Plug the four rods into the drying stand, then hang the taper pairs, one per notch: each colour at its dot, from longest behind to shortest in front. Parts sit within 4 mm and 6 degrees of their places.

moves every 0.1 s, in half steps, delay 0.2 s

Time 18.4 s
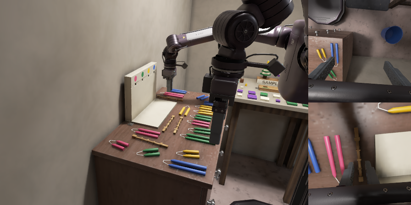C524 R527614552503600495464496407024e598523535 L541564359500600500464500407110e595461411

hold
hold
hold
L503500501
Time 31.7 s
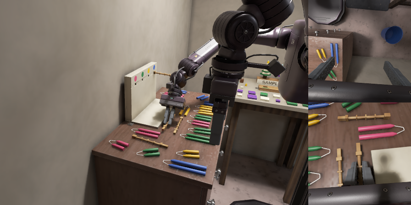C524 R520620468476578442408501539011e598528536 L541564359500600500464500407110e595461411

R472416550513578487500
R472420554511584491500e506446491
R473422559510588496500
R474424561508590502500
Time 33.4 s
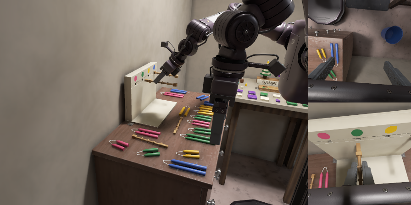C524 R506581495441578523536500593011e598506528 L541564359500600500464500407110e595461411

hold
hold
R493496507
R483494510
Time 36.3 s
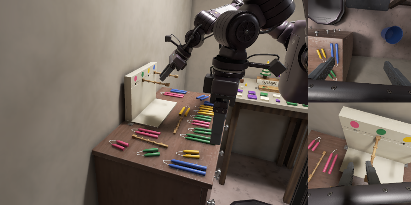C524 R513575483442581505493489599026e602499531 L542564359500600500464500407110e595462411

R551572441500418488500e498528524
R548580452495418489500e495540522
R544590464489420490500e491554520
R538594474486424492500
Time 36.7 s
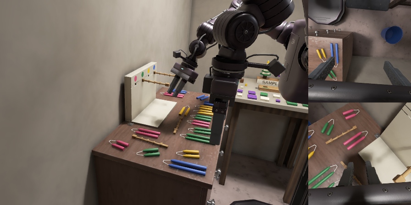C524 R524589468457587476437489577026e603502536 L541564359500600500464500407110e595461411

R527588486485440495500
R517574494486458497500
R511542498492478498500
hold
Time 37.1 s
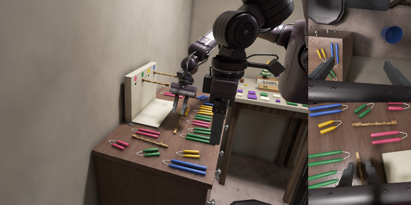C524 R531608463480585452407499537026e601514538 L541564359500600500464500407110e595462411

R503498501
hold
hold
hold
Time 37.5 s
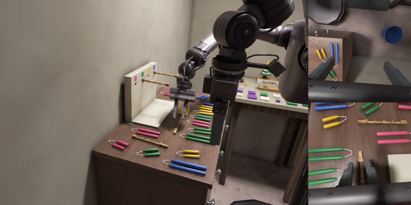C524 R531612463483584448405500531026e600518538 L542564359500600500464500407110e595462411

R501500502
R502498503
R502498503
hold
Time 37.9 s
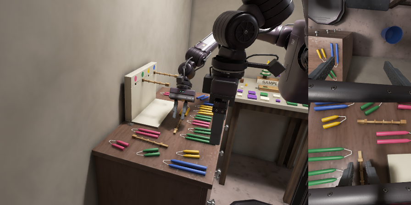C524 R531612463483584448405500531026e600518538 L541564359500600500464500407110e595462411

hold
hold
R504528507
R505554511
R504552510498498501500
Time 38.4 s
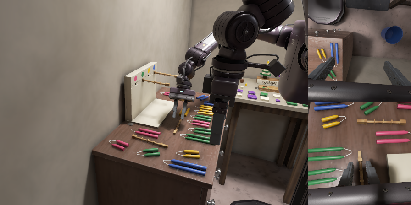C524 R531612463483584448405500531026e600518538 L541564359500600500464500407110e595462411

R501534506
R504522502
R503512501
hold
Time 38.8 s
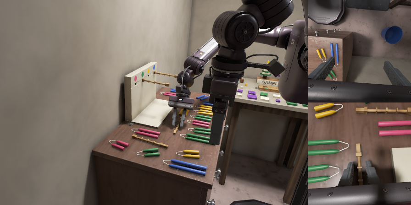C524 R531622465484584448405500530026e599524538 L541564359500600500464500407110e595462411

R503500501
R503500501500500500474
hold
hold
hold
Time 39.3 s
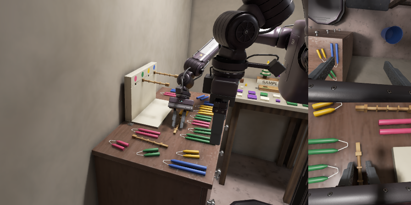C524 R531624465483584448405500530026e598526537 L541564359500600500464500407110e595462411

hold
hold
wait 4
R505496501
hold
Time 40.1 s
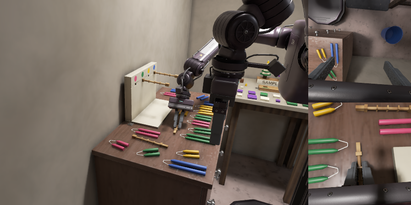C524 R531624465484584448405500530011e598526537 L541564359500600500464500407110e595462411

R503498501
hold
hold
R504478507502504499500
R506458517503512501500
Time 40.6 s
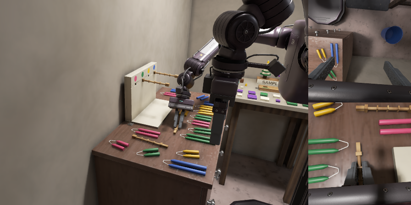C524 R531624465484584448405500530011e598525537 L541564359500600500464500407110e595462411

R504448542508532498500
R502446564509554492500
R494438579509568492500
R489434582510572494500e531454528
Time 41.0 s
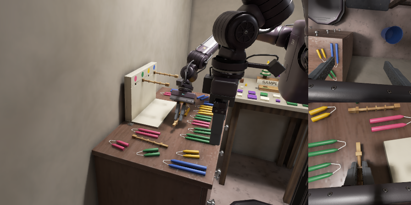C524 R532616471476586455412500547011e601520542 L541564359500600500464500407110e595462411

R483432583509576495500e523456514
R476432583506576499500
R469432580504576502500
R464430579503576505500
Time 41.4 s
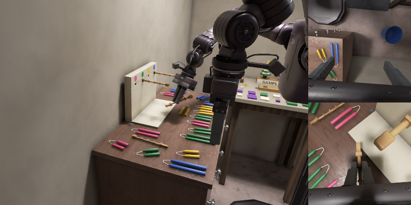C524 R529601489461589478450500587011e608511549 L542564359500600500464500407110e595461411

R455432577501576509500
R450438568500574512500
R453452554500564512500
R460466538500552512500e476494461
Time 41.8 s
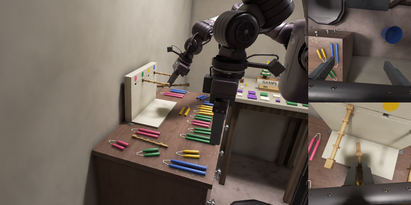C524 R519587506451587504505498600011e610506548 L542564359500600500464500407110e595461411

R478484521501530509500e483496473
hold
R504498502
hold
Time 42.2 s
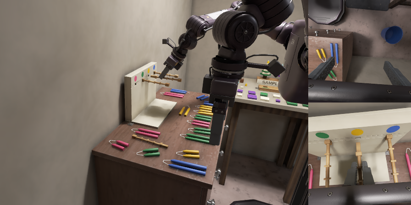C524 R512581513449584520536500593011e606504541 L541564359500600500464500407110e595461411

R501500502
R493498504
R484498508497498499500
R482498509
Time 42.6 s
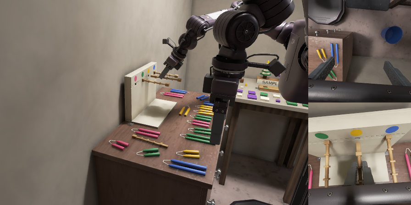C524 R512581513449584520536499593011e606504541 L542564359500600500464500407110e595461411

R485498509
R483498510
R478496511
R482496509
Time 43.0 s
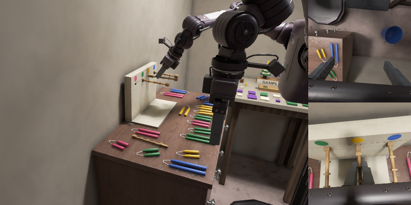C524 R507581515449584519535500594011e605505540 L541564359500600500464500407110e595461411

R487498506501500502500
R493498504
hold
hold
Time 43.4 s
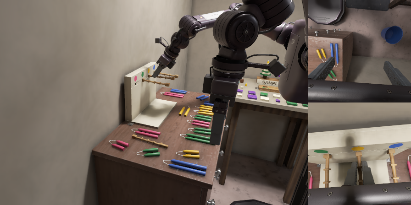C524 R504581516450584519535500594011e603506538 L542564359500600500464500407110e595461411

hold
R499498503501500502515
hold
hold
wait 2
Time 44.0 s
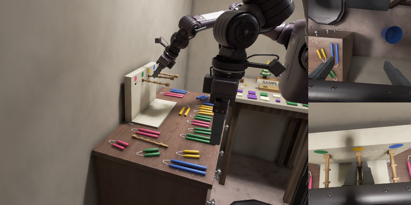C524 R503581516449584519535500594016e603506537 L542564359500600500464500407110e595461411

hold
R512484497
R528460492
R546438486500500504540
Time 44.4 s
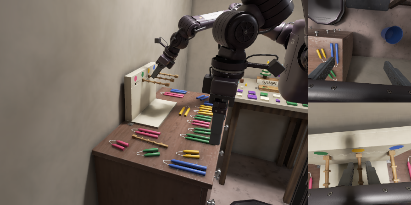C524 R503581516449584519535500594026e603506537 L541564359500600500464500407110e595461411

R561426477504502510540
R563432473506502513540
R553448472506500513540e525468506
R534470479504500510539
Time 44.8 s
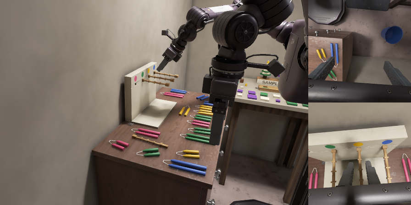C524 R511569513446582520536500593026e608499542 L541564359500600500464500407110e595461411

hold
R502498499
hold
hold
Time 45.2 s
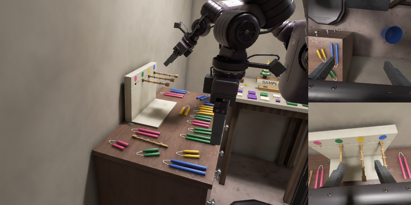C524 R519562508440577523536500593066e613494543 L542564359500600500464500407110e595462411

hold
R505498501
hold
hold
